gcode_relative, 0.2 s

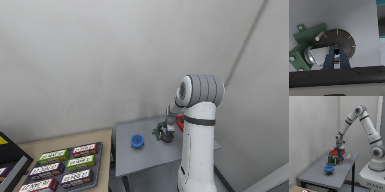R 500 -57 103, 0 0 -100, -100 6 0, 12. Camera 14 146 744, 86 -3 -52, -4 -100 0

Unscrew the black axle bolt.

G91 G1 X0.4 Y-0.1 Z0.1 A-0.1 B0.0 C24.3 S0.2
